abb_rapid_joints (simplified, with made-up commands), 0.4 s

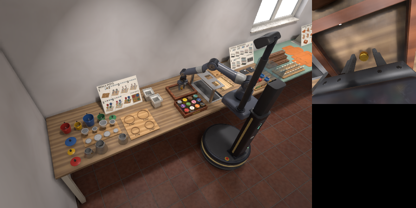R joints -35 81 39 0 60 37, 582 359 53, 0 0 -100, 3 100 0, 52. Torso joints 589. Base. Camera -749 1422 1510, 61 -34 -72, -47 -88 1
MoveAbsJ [-34.5,81.0,38.8,-0.2,59.9,36.6], v10, fine, tool0;
g_MoveTo 51.6;
Set_torso [589.3];
Set_base [0.0,0.0,0.0];

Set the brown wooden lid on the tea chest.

MoveAbsJ [-34.5,81.1,38.7,-0.2,59.9,36.5], v10, fine, tool0;
g_MoveTo 11.6;
Set_base [0.0,-0.1,0.0];
